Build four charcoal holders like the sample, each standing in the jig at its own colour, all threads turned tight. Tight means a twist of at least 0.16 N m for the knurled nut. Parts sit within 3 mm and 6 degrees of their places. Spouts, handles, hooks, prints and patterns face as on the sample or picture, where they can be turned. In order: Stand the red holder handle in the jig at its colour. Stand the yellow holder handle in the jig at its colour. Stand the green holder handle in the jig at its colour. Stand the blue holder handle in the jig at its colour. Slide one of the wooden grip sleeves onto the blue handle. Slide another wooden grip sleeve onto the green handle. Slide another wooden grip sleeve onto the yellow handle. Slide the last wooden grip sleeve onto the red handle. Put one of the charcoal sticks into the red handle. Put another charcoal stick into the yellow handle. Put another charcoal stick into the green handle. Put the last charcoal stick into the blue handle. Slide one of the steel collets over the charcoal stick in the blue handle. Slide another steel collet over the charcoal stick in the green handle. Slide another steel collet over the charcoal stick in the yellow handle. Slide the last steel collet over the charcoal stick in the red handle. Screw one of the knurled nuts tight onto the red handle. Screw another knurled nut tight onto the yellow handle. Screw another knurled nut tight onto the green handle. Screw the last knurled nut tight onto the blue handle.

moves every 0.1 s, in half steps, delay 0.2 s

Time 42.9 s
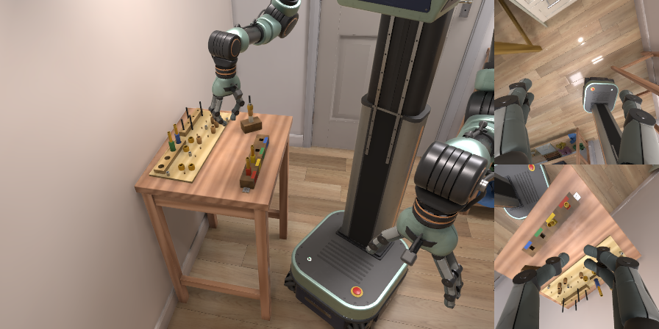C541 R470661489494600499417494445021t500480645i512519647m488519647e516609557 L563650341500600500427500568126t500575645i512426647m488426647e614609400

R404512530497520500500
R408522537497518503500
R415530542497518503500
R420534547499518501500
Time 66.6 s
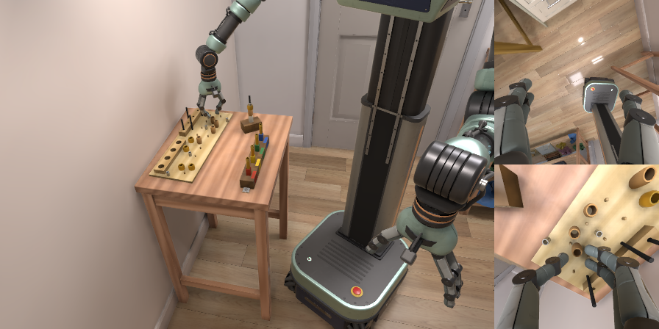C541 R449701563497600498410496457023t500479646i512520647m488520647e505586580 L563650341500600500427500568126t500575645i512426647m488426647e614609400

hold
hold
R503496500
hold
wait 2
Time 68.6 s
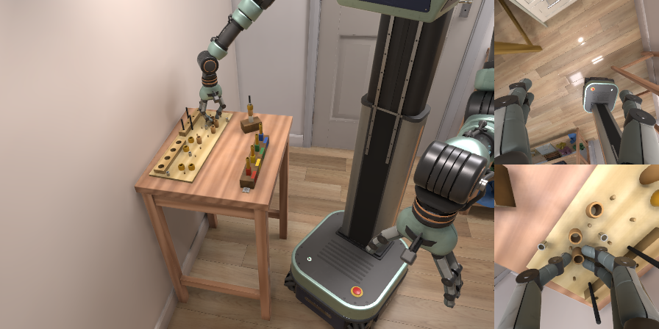C541 R450707563497600499410496457014t500484646i512515647m488515647e506592575 L563650341500600500427500568126t500575645i512426647m488426647e614609400

Rt500504498i500497499m500498499
Rt500505497i500496498m500497498
R501492501t500506497i500495498m500495498
R501478501t500506498
R500458492499498501500
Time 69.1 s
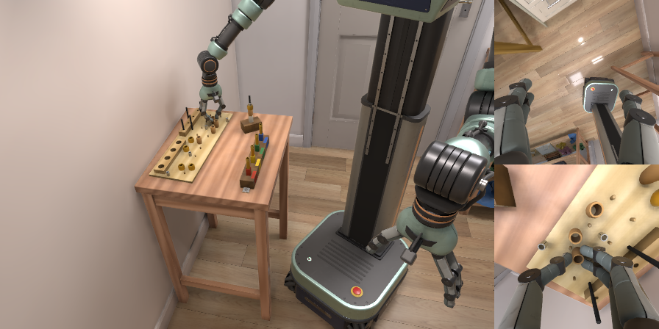C541 R450707563497600499410496457011t500486645i512513647m488514647e506592576 L563650341500600500427500568126t500575645i512426647m488426647e614609400

R503436475499494501500m500496499
R505426451500490500500
R509430429499486499500
R512436415499480499500
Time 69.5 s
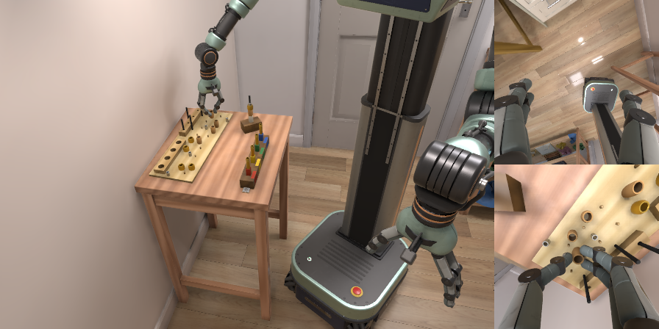C541 R449696559496600498411496454010t500486645i512513647m488514647e504583581 L563649341500600500427500568126t500575645i512426647m488426647e614609400

R519444411501478499500
R529448413500476500500
R543450413500472500500
R559456423499470499500
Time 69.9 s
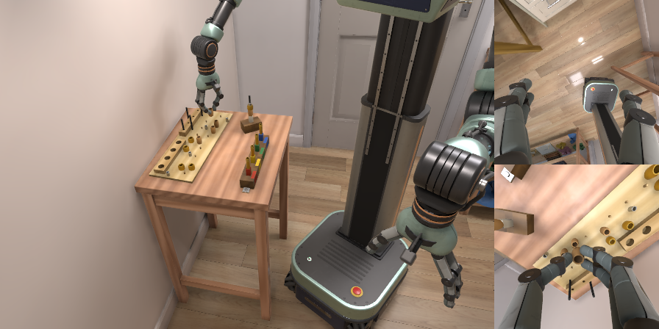C541 R452684541497600498419496442010t500486646i512513647m488514647e497572584 L563650341500600500427500568126t500575645i512426647m488426647e614609400

R570462434499470499500
R584468448500470500500
R597474464500470500500
R605484478499470499500
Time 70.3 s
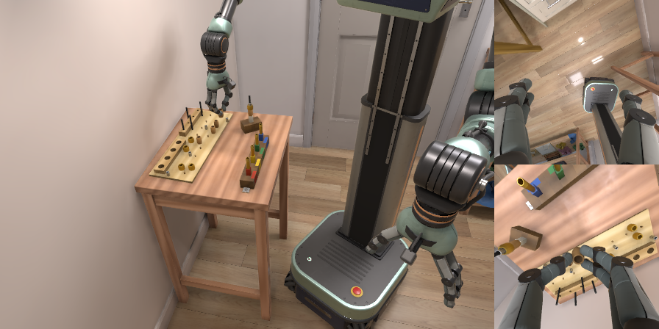C541 R465675525498600497434496425010t500486646i512513647m488514647e496570584 L563650341500600500427500568126t500575645i512426647m488426647e614609400

R608494493499472499500
R599502504500478500500
R582514509500482500500
R558520508500488500500
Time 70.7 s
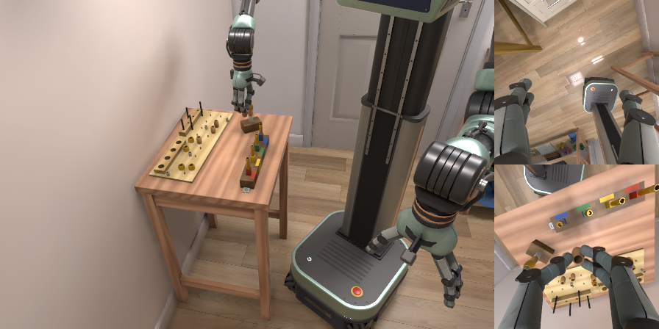C541 R488672521498600497452496412010t500486646i512513647m488514647e504571588 L563650341500600500427500568126t500575645i512426647m488426647e614609400

R532522505499494499500
R513516502
R503508500500498500500
hold
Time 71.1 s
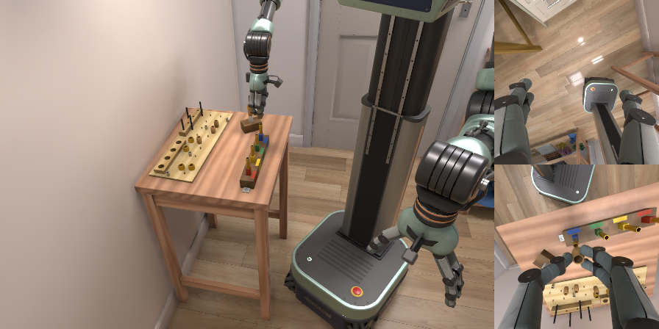C541 R498676522499600496459496409010t500486646i512513647m488514647e521579590 L564650341500600500427500568126t500575645i512426647m488426647e614609400

hold
R503498503
hold
hold
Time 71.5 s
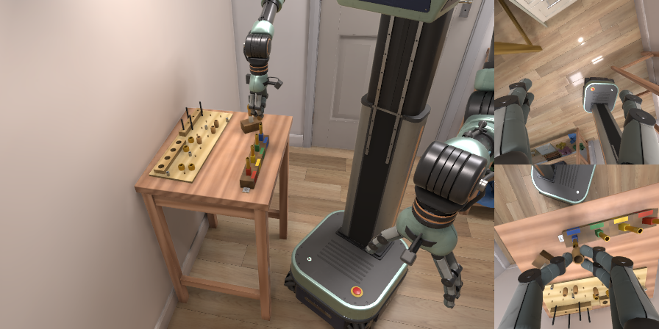C541 R498677522499600496459496409010t500486646i512513647m488514647e523581590 L563650341500600500427500568126t500575645i512426647m488426647e614609400

R501498501
hold
R501500501
hold
hold
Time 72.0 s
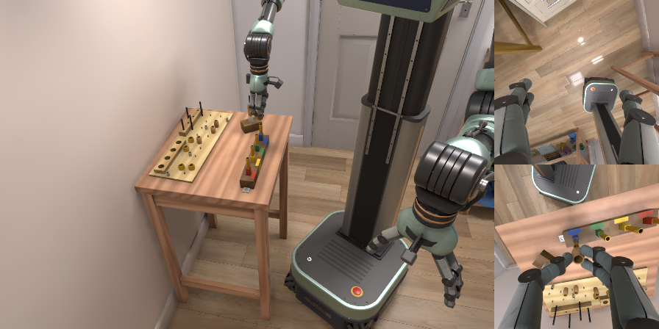C541 R498677522499600496459496409010t500486646i512513647m488514647e523580590 L563650341500600500427500568126t500575645i512426647m488426647e614609400

R503512503
R503526503499500501500
R501528501
R501522501
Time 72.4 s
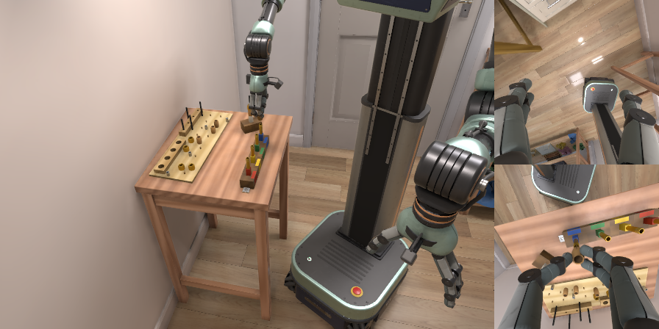C541 R498678522499600496459496409010t500486646i512513647m488514647e524581590 L563650341500600500427500568126t500575645i512426647m488426647e614609400

R501524501
R503530500
R501534501
R501536501
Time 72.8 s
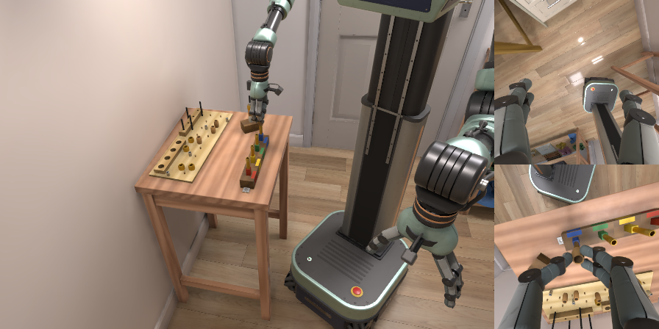C541 R498684523498600496459495409010t500486646i512513647m488514647e531587587 L564650341500600500427500568126t500575645i512426647m488426647e614609400

R501530501
R501520501
R501510501
hold
